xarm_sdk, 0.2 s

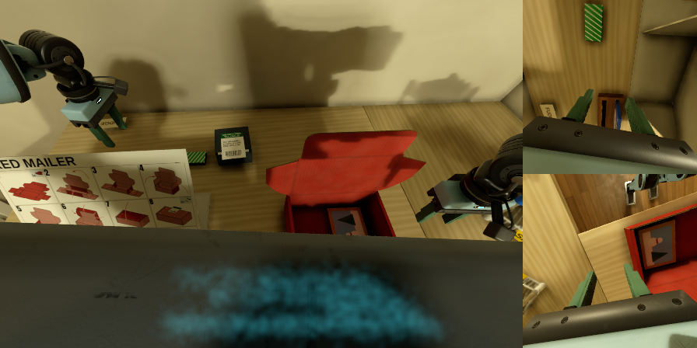R 313 -383 956, 1 -1 -100, 0 100 -1, 50. L 502 408 1001, 1 0 -100, -100 8 -1, 58. Base. Head 2 56. Camera 101 3 1418, 56 2 -83, 4 -100 0
right.set_servo_cartesian([313.4, -382.8, 955.7, -179.5, 0.6, -179.9])
right.set_gripper_position(389)
left.set_servo_cartesian([502.3, 407.7, 1000.9, -179.5, 0.0, -94.4])
left.set_gripper_position(446)
base.move(0.0, 0.0, 0.0)
head.move(2.2, 55.6)

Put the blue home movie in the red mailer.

right.set_servo_cartesian([313.4, -382.8, 955.5, -179.4, 0.6, -179.9])
left.set_servo_cartesian([490.1, 469.2, 995.4, -179.6, 0.6, -91.0])
left.set_gripper_position(423)
base.move(-0.1, -0.1, 0.0)
